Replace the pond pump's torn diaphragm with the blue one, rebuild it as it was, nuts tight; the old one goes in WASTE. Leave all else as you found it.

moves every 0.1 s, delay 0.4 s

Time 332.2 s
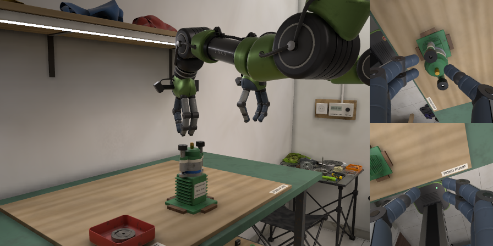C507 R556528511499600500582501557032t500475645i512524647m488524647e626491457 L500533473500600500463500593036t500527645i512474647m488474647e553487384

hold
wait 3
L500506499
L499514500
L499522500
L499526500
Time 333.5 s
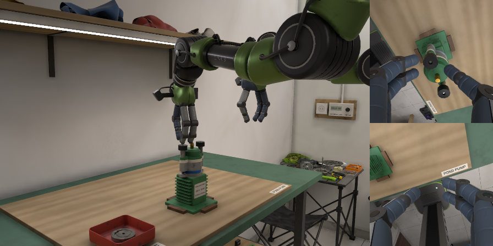C507 R556528511499600500582501557032t500475645i512524647m488524647e626491457 L500540473500600500463500593036t500527645i512474647m488474647e553487384

hold
hold
hold
Lt500492500i500508500m500509500
Lt500489500i500512500m500512500
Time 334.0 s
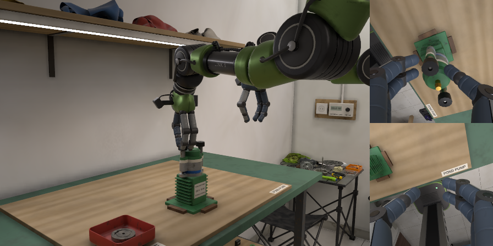C507 R556528511499600500582501557032t500475645i512524647m488524647e626491457 L500543473500600500463500593036t500527645i512474647m488474647e553487383

L500499499500501500500t500489500i500512500m500512500
L500499499500504500500t500496499i500504499m500504499
L500499499500517500500t500482492i500515494m500514494
L501500499500532500500t500467480i500528486m500527486
L501499499500545500500t500462474i500532482m500530483
L501498499500552500500t500462474i500533482m500530483
L501498498501556500500t500462473i500533481m500531482
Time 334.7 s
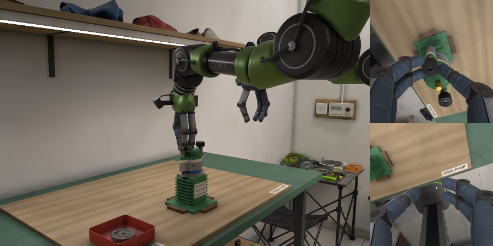C507 R556528511499600500582501557032t500475645i512524647m488524647e626491457 L500543473500600500465500594018t500518645i512482647m488484647e553487384

L501497498501556500500
L501497499502550500500
L501497499502542500500
L501497499501536500500
L500497499500532500500
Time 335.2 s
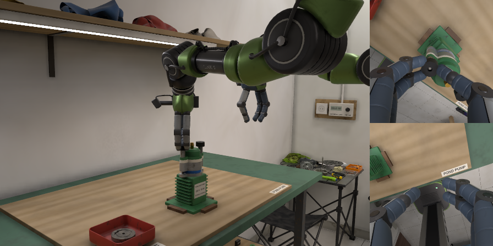C507 R556529511499600500582501557032t500475645i512524647m488524647e626491457 L500543473500600499523501597012t500515643i512485646m488487645e547483387

L500497499500531500500
L500498499500530500500
L501498499500530501500
L501498499500530501500
L501498499499531502500
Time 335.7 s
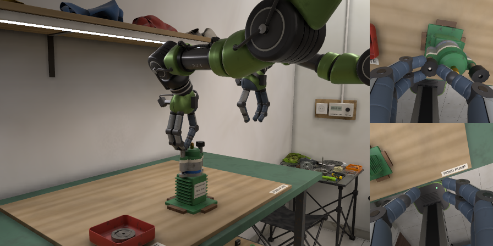C507 R556528511499600500582501557032t500475645i512524647m488524647e626491456 L501543473499600499568501573012t500515643i512485646m488487645e541478393

L501498499499530501500
L501498499499525501500
L501498499500519501500
L501498499500514501500
L500498499500512501500
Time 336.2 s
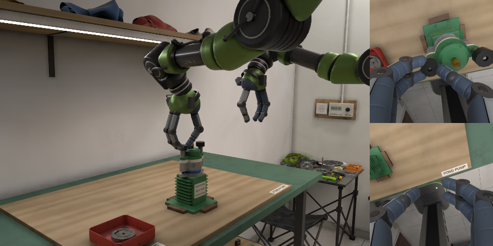C507 R556528511499600500582501557032t500475645i512524647m488524647e626491457 L501543473497600499591503541012t500515643i512485646m488487645e538472398

L500498499500511501500
L500498499500511501500t500463475i500534480
L501498499500516501500
L501498499500522501500
L501498499500527502500
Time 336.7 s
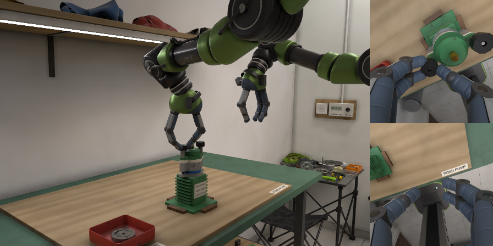C507 R556528511499600500582501557032t500475645i512524647m488524647e626491457 L501543473496600499598504519012t500515643i512485646m488486645e536469401

L501498499500528502500
L501498499500524502500
L501498499500519501500
L501498499500514500500
L501498499500512500500
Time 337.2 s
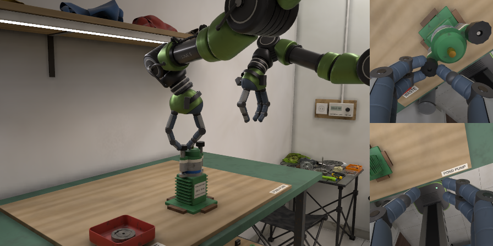C507 R556528511499600500582501557032t500475645i512524647m488524647e626491457 L501543473494600500600506495012t500515643i512485646m488486645e535465405

L501498499500511500500
L501498499501512501500
L501498499501516501500
L501498499501521501500
L501498499500521500500
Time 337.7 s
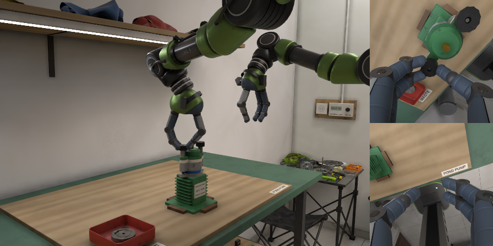C507 R556528511499600500582501557032t500475645i512524647m488524647e626491457 L501543472494600502596506473012t500515643i512485646m488486645e535462408

L501498499500518500500
L501498499500514500500
L501498499500512501500
L501498499500511501500
L501498499500510501500
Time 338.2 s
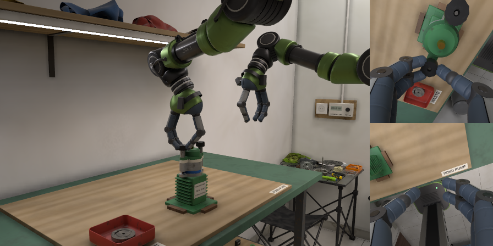C507 R556528511499600500582501557032t500475645i512524647m488524647e626491457 L501544472494600504588507453012t500515643i512485646m488486645e534459410

L501498499500510501500
L501498499500511501500
L501498499501511500500
L501498499501511500500
L501498499501510500500
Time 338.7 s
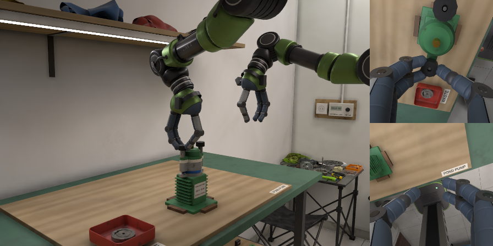C507 R556528511499600500582501557032t500475645i512524647m488524647e626491457 L500544472495600504580506441012t500515643i512485646m488487645e534456412

L501498499500510501500
L501498499500511501500
L501498499500511501500
L501498499500511501500
L501498499500511501500t500464476i500535479m500532481
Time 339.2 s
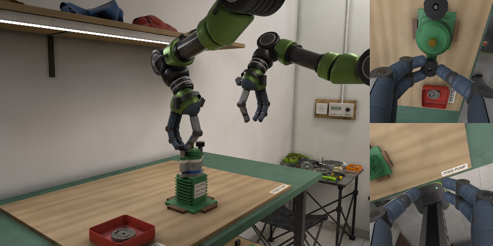C507 R556528511499600500582501557032t500475645i512524647m488524647e626491457 L500544472496600505572506431012t500515643i512485646m488487645e534455414

L501498499501511500500
L501498499501512500500
L501498499501516500500
L501498499500522501500
L501498499500527501500
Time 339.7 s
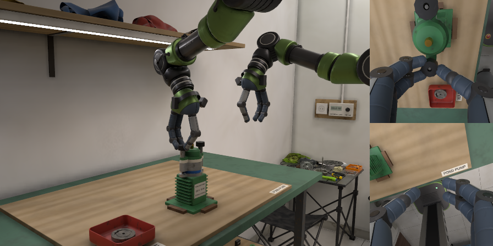C507 R556528511499600500582501557032t500475645i512524647m488524647e626491457 L500544472496600505562506422012t500515643i512485646m488487645e534452415

L501498499500528501500
L501498499500524501500
L501498499501519501500
L501498499501515500500
L501498499501513500500
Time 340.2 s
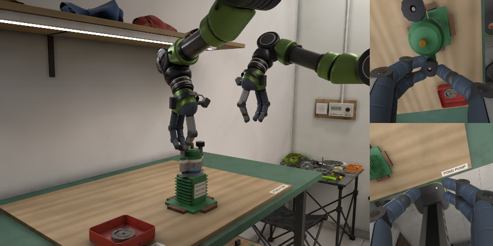C507 R556528511499600500582501557032t500475645i512524647m488524647e626491457 L500544472498600506542506409012t500515643i512485646m488487645e535452416

L501498499500512500500
L502498499500511501500
L502498499500511501500
L502498499500511501500
L502498498500500500500
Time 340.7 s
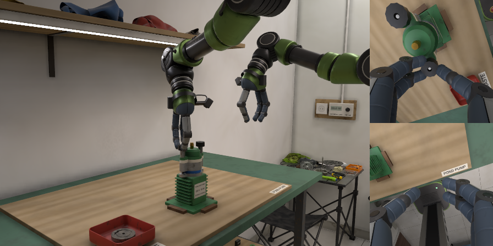C507 R556528511499600500582501557032t500475645i512524647m488524647e626491457 L500544472500600507521507402012t500515643i512485646m488487645e537455415

hold
hold
hold
hold
hold
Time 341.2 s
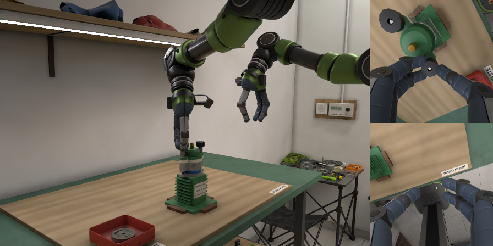C507 R556528511499600500582501557032t500475645i512524647m488524647e626491456 L500544472500600506512506401012t500515643i512485646m488487645e538456415

L502498498501505501500
L503497498501510501500
L503497498501514501500
L503497498500515501500t500464477i500536478
L502497498500516500500
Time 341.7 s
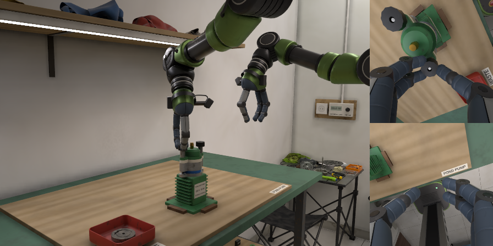C507 R556528511499600500582501557032t500475645i512524647m488524647e626491456 L500544472500600506514506401012t500515643i512485646m488487645e538456415

L502497498500516500500
hold
L503497498500508500500
hold
hold
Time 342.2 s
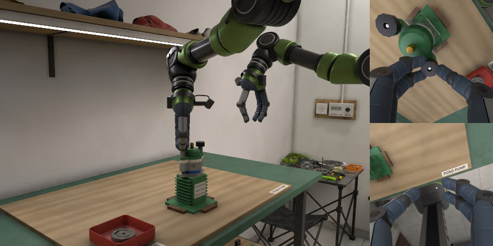C507 R556529511500600500582501557032t500475645i512524647m488524647e626491456 L500543472500600507497507400012t500515643i512485646m488487645e541461413

hold
hold
L503497498500507500500
L503497498500512500500
L502497498499516500500
L502497499499519500500
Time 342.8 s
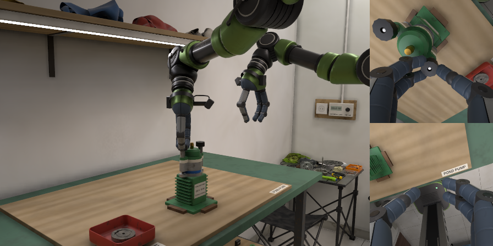C507 R556529511500600500582501557032t500475645i512524647m488524647e626491456 L500543472500600507492507401012t500515643i512485646m488487645e541461412

L502497499499520500500
L503497498499521500500
L503497498499521501500
L503497498499520501500
L503497498499515500500
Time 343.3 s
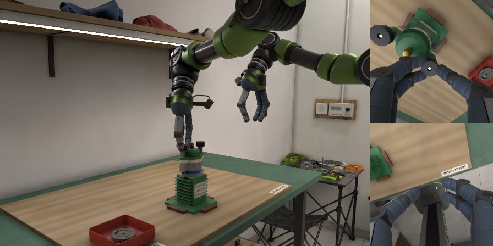C507 R556528511500600500582501557032t500475645i512524647m488524647e626491456 L500543472502600506475506403012t500515643i512485646m488487645e543463412

hold
L503497498
L502498498500499500500i500536477
hold
hold
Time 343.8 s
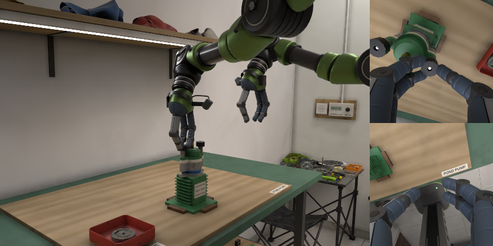C507 R556529511500600500582501557032t500475645i512524647m488524647e626491456 L499543472502600505456505410012t500515643i512484646m488487645e545466410

hold
hold
L502497498500506500500
L503497498500511500500
L503497498499515500500
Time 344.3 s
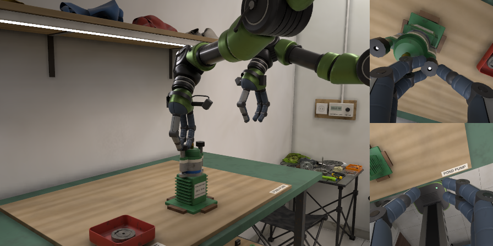C507 R556529511500600500582501557032t500475645i512524647m488524647e626491456 L499543472502600505458505410012t500515643i512485646m488487645e544466410

L501498498500500500500
hold
hold
Lt500465478
hold
hold
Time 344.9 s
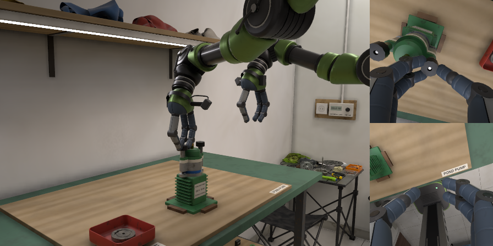C507 R556528511500600500582501557032t500475645i512524647m488524647e626491456 L499543472502600505452505413012t500515643i512485646m488487645e545466409

L502498498500504500500
L502497498500509500500
L503497498499513500500
L503497498499516500500
L503497498499517501500
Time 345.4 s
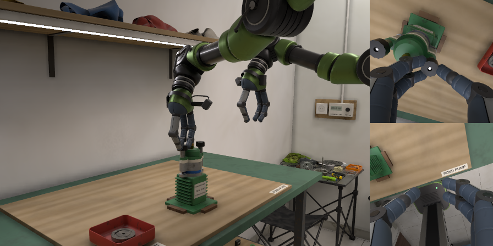C507 R556529511499600500582501557032t500475645i512524647m488524647e626491456 L499543472502600505455505411012t500515643i512485645m488487645e545466410

L503497498499518501500
L503497498499516501500i500537476m500530482
L502498498500500500500
hold
hold
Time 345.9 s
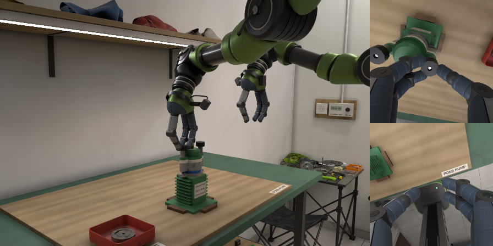C507 R556529511500600500582501557032t500475645i512524647m488524647e626491456 L499543473502600504441505420012t500515643i512484646m488488645e547469408

hold
hold
L501499498500500500500
hold
hold
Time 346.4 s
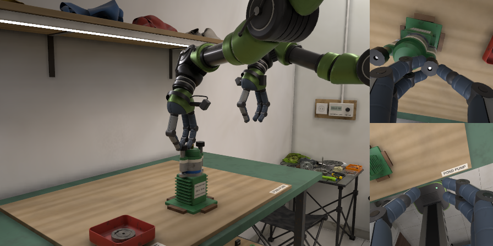C507 R556529511499600500582501557032t500475645i512524647m488524647e626491456 L499543473502600504441505419012t500515643i512484645m488488645e546468408

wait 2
L501498498t500479490i500522489m500518492
L502497498t500498499i500503499m500502499
L503492498499502500500t500501500i500499500m500499500
L504487497498502501500t500502500i500498500m500497500
L504483497t500503500i500497500m500497500
L502482496t500505500i500495500m500493500
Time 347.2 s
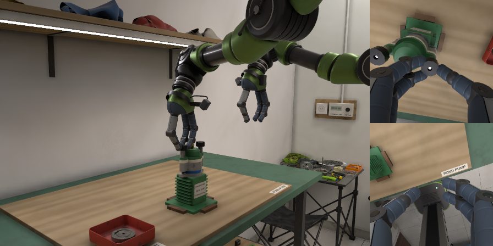C507 R556529511499600500582501557032t500475645i512524647m488524647e626491456 L499543473502600504442505419014t500516643i512483646m488487645e546468408

L499485489499502500500t500505501i500495500m500492500
L494489480499504500500t500504502m500493501
L488490465499507500500t500503502i500498501
L484489453499510501500t500502501
L481488442500512501500
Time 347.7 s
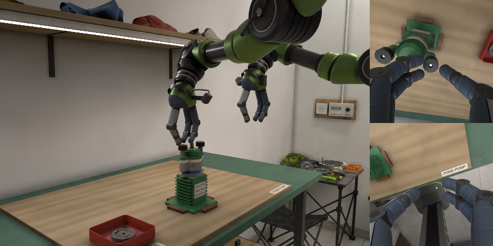C507 R556528511499600500582501557032t500475645i512524647m488524647e626491456 L500538472501600503440503420026t500522644i512478646m488480646e547470407

L481486436499513501500i500499500
L480486432499514501500
L480486433499514501500
L480487435499514501500
L481487440499513501500
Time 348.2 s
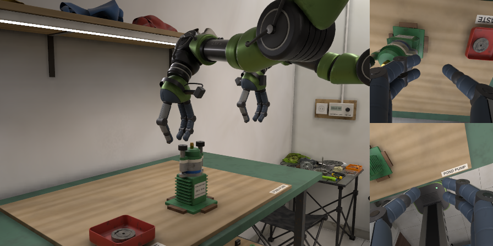C507 R556528511499600500582501557032t500475645i512524647m488524647e626491457 L494534456501600502431502428032t500525646i512476647m488476647e550481392

L485489451499511501500
L489491462499508501500
L494495476
hold
hold
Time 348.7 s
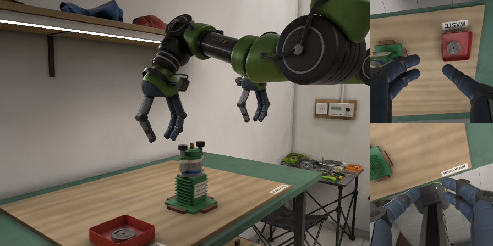C507 R556528511499600500582501557032t500475645i512524647m488524647e626491457 L486529432501600501419501441032t500525646i512475647m488476647e553490376

L500499498
hold
hold
hold
hold
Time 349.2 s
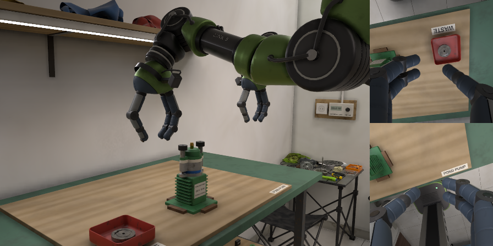C507 R556528511499600500582501557032t500475645i512524647m488524647e626491457 L484528426500600500417500444032t500525646i512475647m488476647e555491372

hold
hold
hold
hold
hold
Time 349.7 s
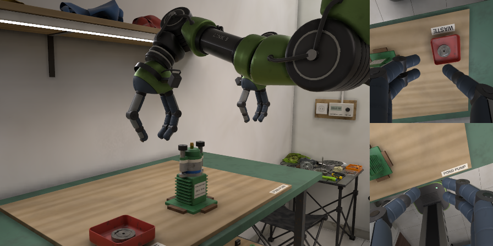C507 R556528511499600500582501557032t500475645i512524647m488524647e626491457 L484528426500600500417500444032t500525646i512475647m488476647e555491372

hold
hold
hold
hold
hold
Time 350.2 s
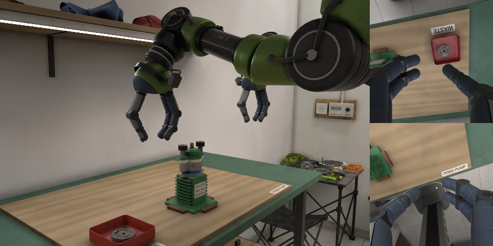C507 R556528511499600500582501557032t500475645i512524647m488524647e626491457 L484528426500600500417500444032t500525646i512475647m488476647e555491372

done
